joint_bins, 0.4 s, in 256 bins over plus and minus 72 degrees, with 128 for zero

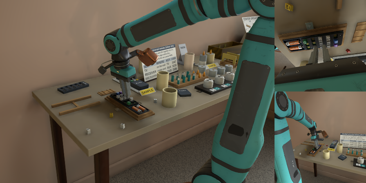R joints -31 -9 125 -12 67 103, 475 195 57, 7 -19 -98, 92 39 -1, 15. Camera -440 479 470, 86 -31 -39, -33 -94 3

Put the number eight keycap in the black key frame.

111 125 129 136 129 86 53
